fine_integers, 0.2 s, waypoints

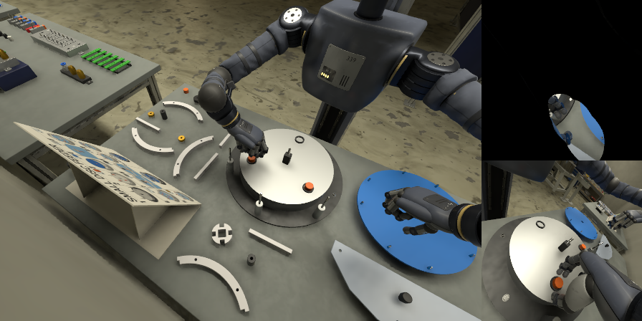R 485 -60 99, 0 -1 -100, -46 89 -1, 34, tips 15 23 124, 24 71 125, 6 75 126, -10 40 63, -22 40 57. L 450 358 177, 0 0 -100, 51 86 0, 33, tips 14 -23 124, 23 -71 125, 6 -71 125, -10 -40 66, -21 -39 60. Base. Camera 837 219 641, -45 -40 -80, -68 73 1
48497,-6036,9879,7499,-30462,125,3443,1468,2322,12402,2396,7077,12489,646,7452,12564,-960,4019,6288,-2184,3987,5739,45003,35796,17709,8221,30284,20,3281,1442,-2319,12391,2343,-7122,12548,605,-7078,12515,-972,-4028,6578,-2149,-3885,5950,0,0,0

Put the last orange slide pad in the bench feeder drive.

47316,-10698,10666,7099,-30555,126,3305,1482,2303,12405,2390,7007,12475,657,7171,12521,-959,4017,6423,-2187,3939,5834,44964,35741,17752,8220,30281,35,3347,1457,-2344,12393,2339,-7147,12545,609,-7142,12527,-975,-4022,6570,-2129,-3879,5952,-1,0,-3
